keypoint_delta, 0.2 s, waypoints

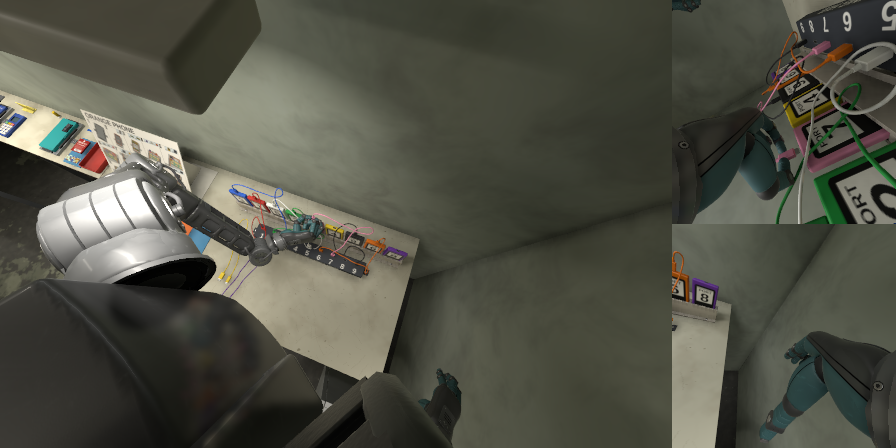R 231 713 -212, -1 100 -1, 80 1 60, 96, tips 15 -12 123, 21 106 124, 4 106 125, -13 107 122. L -74 786 291, 40 10 91, -92 6 39, 1, tips 18 -34 106, 20 -57 109, 7 -45 63, -10 -43 56. Base. Camera 970, 0 95 31, 100 0 0

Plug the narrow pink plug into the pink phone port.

L500505499504500498496500502t502485492i501516490m500500500r500500500 B500500500
